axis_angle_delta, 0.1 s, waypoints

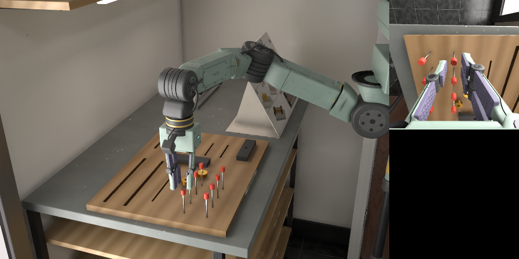R 710 310 114, 0 0 -100, 98 -19 0, 24. Base. Camera 507 1245 690, 16 -89 -42, -99 -16 -3

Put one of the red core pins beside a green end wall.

position: 0.0 0.0 -0.2; rotation: -0.22 -0.17 0.96 0.5
base: 0.0 0.0 0.0
